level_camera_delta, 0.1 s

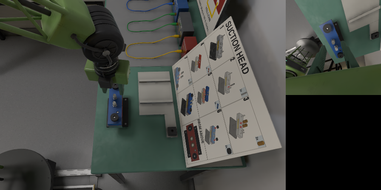R -84 535 306, 1 100 0, 99 -1 -13, 44. Base. Camera 674, 2 88 48, 100 -2 0

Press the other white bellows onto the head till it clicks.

R500455500500500500499 B500500500
